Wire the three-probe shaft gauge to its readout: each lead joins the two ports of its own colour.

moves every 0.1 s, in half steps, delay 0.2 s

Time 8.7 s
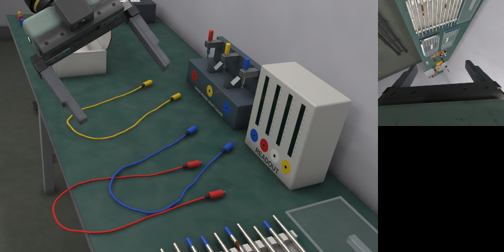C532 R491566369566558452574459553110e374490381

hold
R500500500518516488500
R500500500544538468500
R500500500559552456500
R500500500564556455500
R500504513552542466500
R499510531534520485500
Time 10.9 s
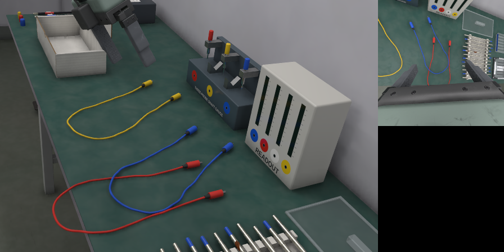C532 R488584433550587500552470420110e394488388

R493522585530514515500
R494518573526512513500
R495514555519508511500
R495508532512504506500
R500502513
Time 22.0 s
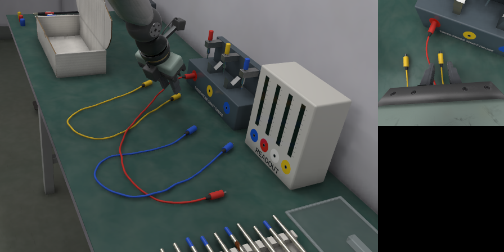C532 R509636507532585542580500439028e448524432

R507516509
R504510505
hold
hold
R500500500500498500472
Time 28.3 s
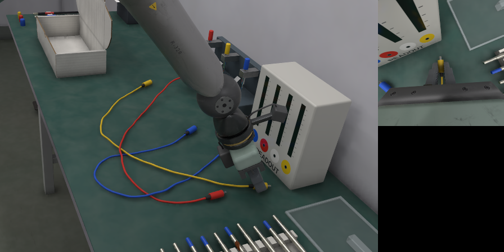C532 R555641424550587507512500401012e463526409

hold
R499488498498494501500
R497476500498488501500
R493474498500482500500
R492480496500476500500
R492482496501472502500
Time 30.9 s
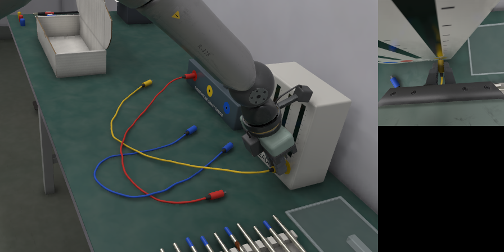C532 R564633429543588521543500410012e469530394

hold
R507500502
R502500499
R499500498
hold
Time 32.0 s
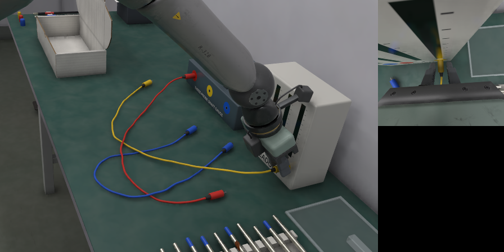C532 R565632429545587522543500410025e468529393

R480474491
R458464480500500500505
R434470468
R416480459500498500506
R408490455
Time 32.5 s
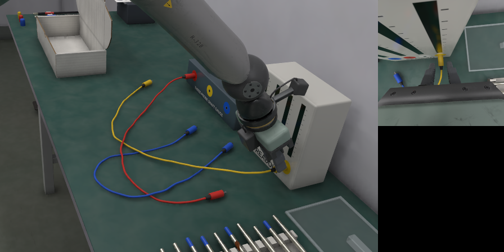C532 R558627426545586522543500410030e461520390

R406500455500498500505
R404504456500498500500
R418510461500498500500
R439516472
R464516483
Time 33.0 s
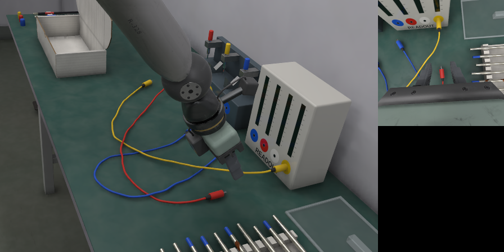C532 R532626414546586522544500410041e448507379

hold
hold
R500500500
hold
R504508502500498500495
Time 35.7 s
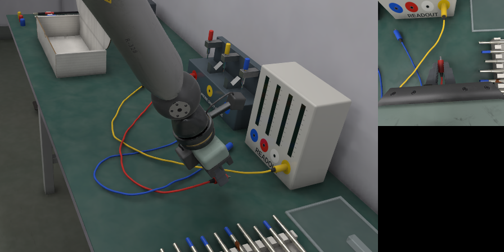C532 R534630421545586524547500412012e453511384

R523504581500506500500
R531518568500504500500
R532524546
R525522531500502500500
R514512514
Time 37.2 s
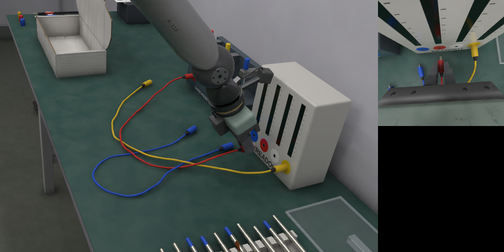C532 R552632446545586521542500409012e461523407

R516500508
R516500508
R519500508
R520500509
hold
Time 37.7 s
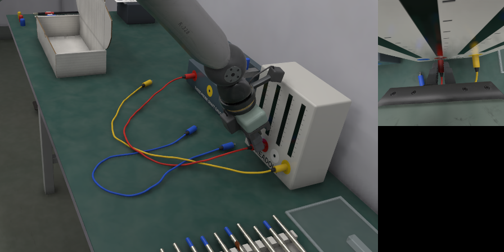C532 R556633448545587521542500409012e463526408

R512500506
hold
hold
R504500502
R499500498
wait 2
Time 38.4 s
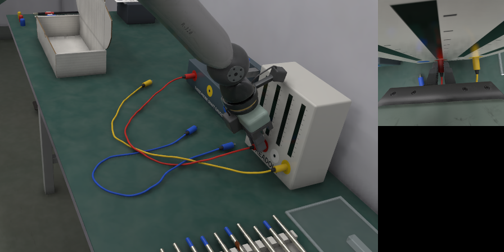C532 R556633448546586521542500409012e463526408

hold
hold
R496500498
hold
hold
R498500497500500500513
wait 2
R498498501
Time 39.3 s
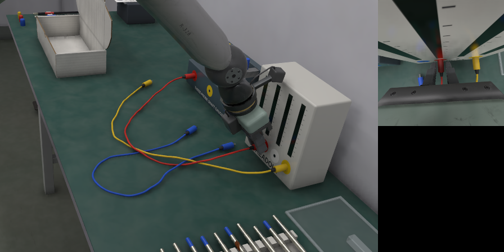C532 R556633447546586522543500410025e463526408

R494490499
R485478494
R469468494500496500506
R447468501500492500500
R432478511502488499509
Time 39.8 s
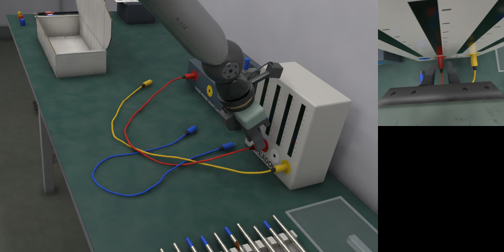C532 R552628447546586522544500410031e460522406

R422492518500484497500
R433506522500486497500
R457516524500492500500
R480518516501496502500
R492508506
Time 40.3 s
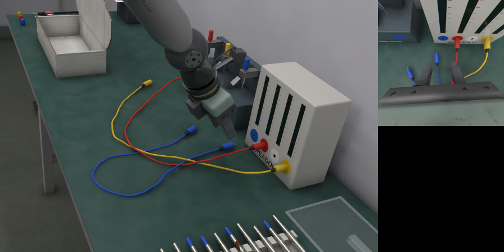C532 R535627452545585528553500415040e452514405

R497500500500500500500
hold
hold
hold
R502502499
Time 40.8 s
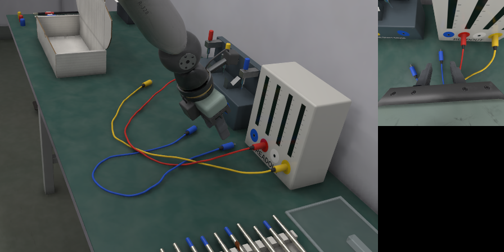C532 R534628452544585528554500416040e452514405

R503502500
hold
hold
hold
R507514505500500500496
R516528510500500500490
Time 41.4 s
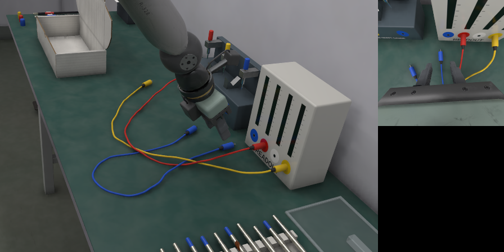C532 R534628452544585528554500416040e453514405

R524540514
R525544516
R520540515
R514530512
R509516505
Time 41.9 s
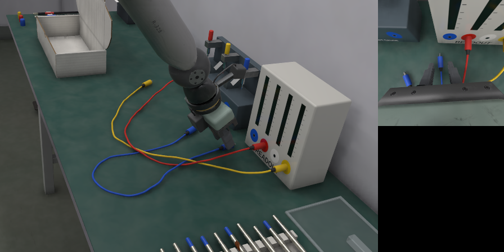C532 R540638456544585528554500416030e460523409

R505508503
hold
hold
R499500498500500500469
hold
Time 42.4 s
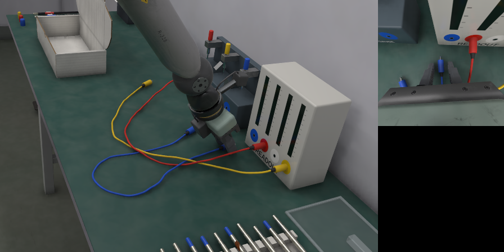C532 R541641457544585528554500416030e461525410

hold
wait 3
R498480497
R491462492500502500500
R485454478500510500500
R485460471500516500500
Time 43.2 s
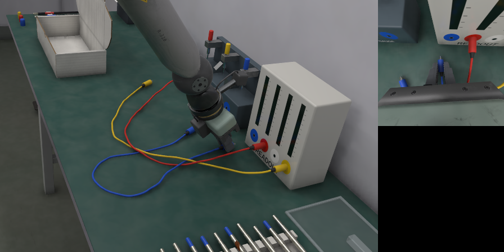C532 R541638456544585528554500416012e459522409

R496480475500516500500
R506502485498512501500
R508508494498506501500
hold
hold
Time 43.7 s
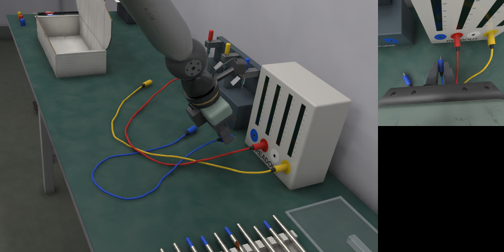C532 R539632451547585523543500410012e454518412

hold
hold
hold
R497502500
hold
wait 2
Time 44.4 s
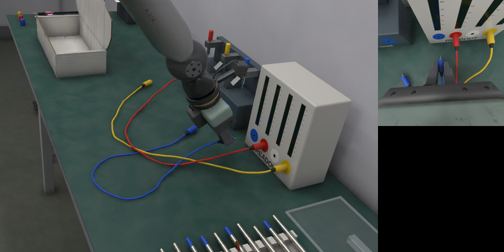C532 R539633451547585522543500410012e454518412

R519500508502502499500
R536500517
R542502520
R539498520
R530498515
R520500509
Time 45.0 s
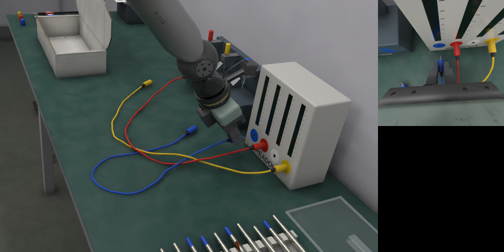C532 R547633455548585523542500409012e458523414

R516500508
R516500508
R520500509
R522500511500500497500
R520502509
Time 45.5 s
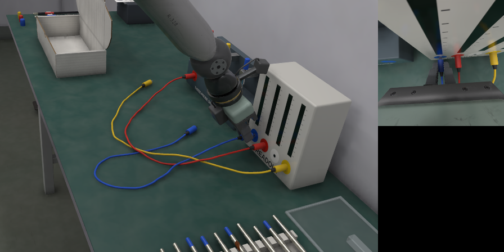C532 R551633456547586522542500409012e460525415

hold
hold
R505500503
R500500500
R499500498
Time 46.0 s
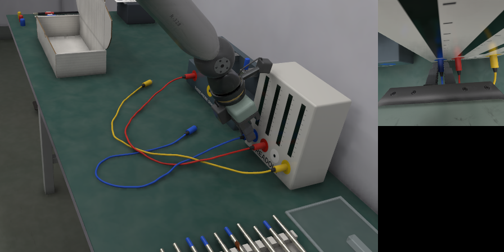C532 R552633457547585522542500409012e460526416

hold
hold
R497500500500500500513
hold
hold
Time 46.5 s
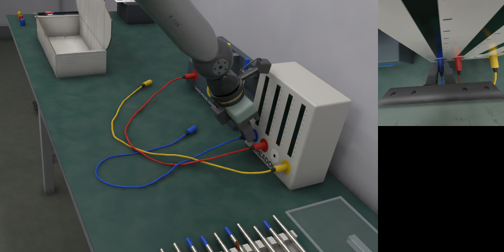C532 R552633457548585522543500409025e460525415

hold
R495492497
R484476492
R468466495500492500504
R449470500498482501500
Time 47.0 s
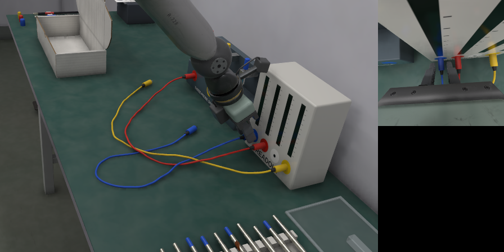C532 R550630456548585523542500409025e458523415

R438480503498474504504
R438490509498468504500
R440498512498466501504
R440500514500468500500
R437502517501468502504
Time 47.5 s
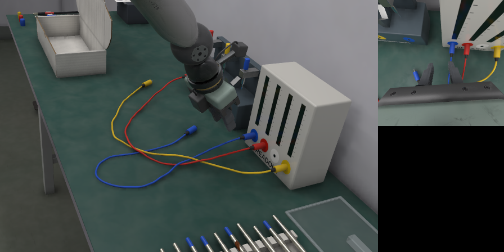C532 R532626458539586533566499425037e454515403

R432506518501468502500
R437510520502476499500
R452514523502486499500
R471512518
R488506507
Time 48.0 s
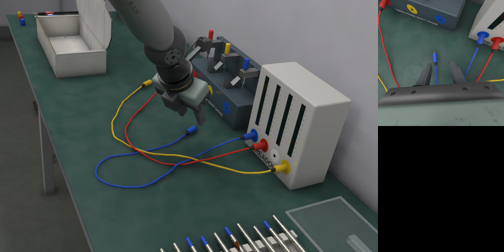C532 R518627463532585542580499440041e453513395

hold
hold
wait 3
R503500500
R503500500500498500500
hold
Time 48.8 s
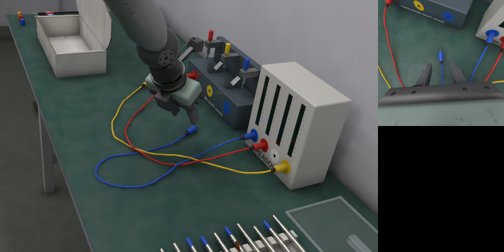C532 R516628464531585542580500441041e453513396

hold
hold
R505514506500500500495
R508530514500500500489
R513542520
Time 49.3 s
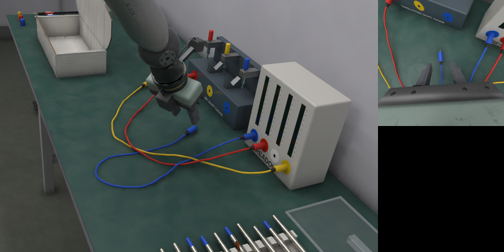C532 R517628464531585542581500441041e454514396

R515544522
R515540519
R510528515
R506516508
R502508503
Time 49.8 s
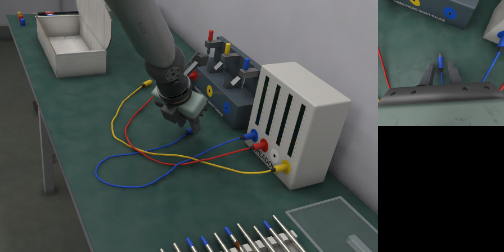C532 R520640469531585542581500441030e461522402

R501504502
hold
hold
R500500500500500500469
hold
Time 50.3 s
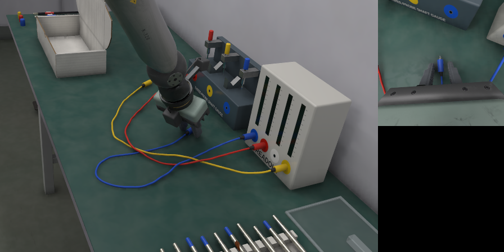C532 R521641470531585542581500441030e462523402

hold
hold
hold
hold
R501478502
R501458504498502501500
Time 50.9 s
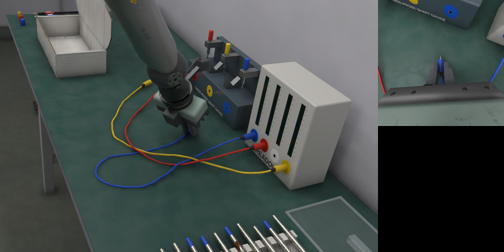C532 R521641470531585542581500441012e462523402

R503452510498510501500
R506458518498520501500
R505472519498528501500
R504488515498532501500
R504496512500532500500
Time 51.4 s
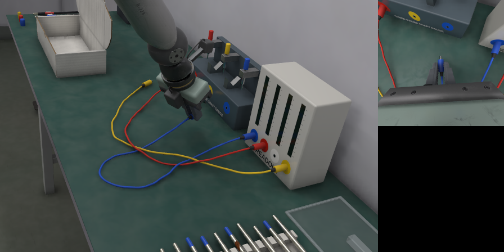C532 R522630473535586537572500431012e452516411

R504500512500532500500
R507504512499532498500
R510506515500530497500
R514510517500522497500
R517514515500514497500
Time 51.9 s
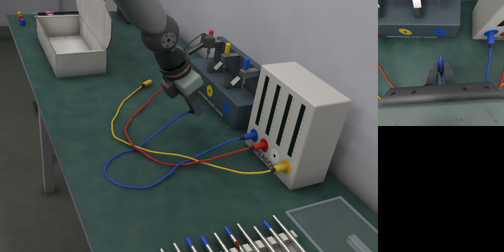C532 R524631477545586525548500412012e442517430

R510512510
R504502505
hold
hold
R518502506
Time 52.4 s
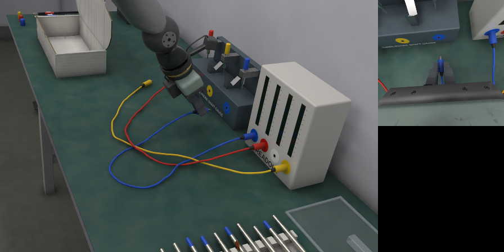C532 R526633479547585522542500409012e441520435

R534502514
R541502519
R538500519
R530500515
R520500509
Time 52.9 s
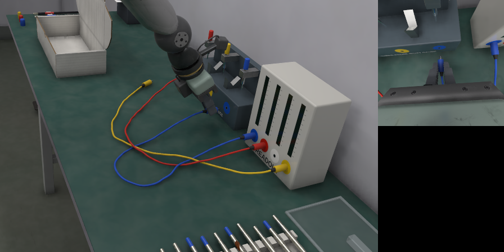C532 R534633483547585522543500410012e445525437

R516498508
R518500506
R519500508
R520500509
hold
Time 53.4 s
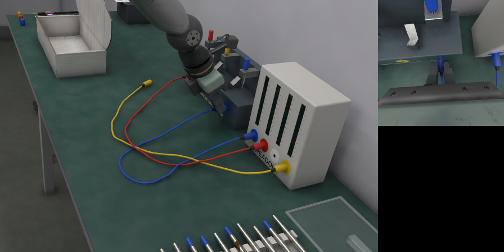C532 R538633485546586522543500410012e448528437

R515500506
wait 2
R507500502
R500500500
R499500498
hold
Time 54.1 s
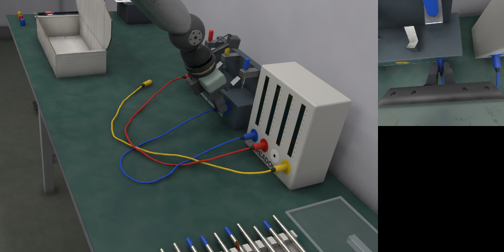C532 R538633485547586522543500410012e448528437

hold
R499500498500500500514
hold
hold
hold
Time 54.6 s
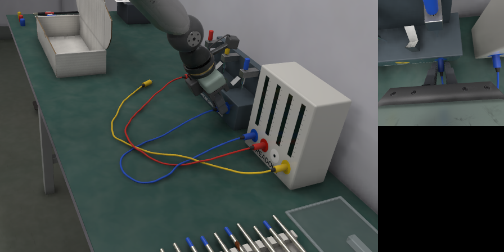C532 R538633485547585522543500410026e448528437

R493490498
R482474494
R463466501500494503503
R441470519500484503500
R423482535498476501505
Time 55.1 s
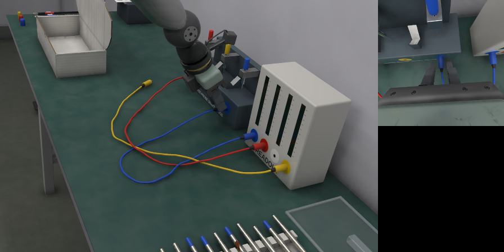C532 R532627485546586524546500411029e444523435

R416492549498470501500
R414498556500466500504
R413498554502466499500
R413498554502468499504
R414500556502468499500
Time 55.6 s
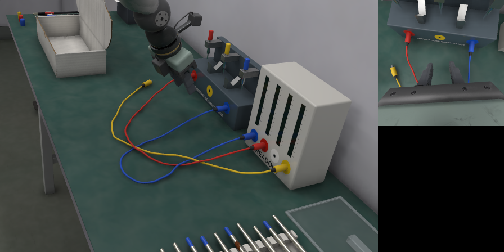C532 R511625497538586535568500426036e438515432

R418504557503472500500
R422510559503480500500
R435512554500488500500
R454512542
R474508526
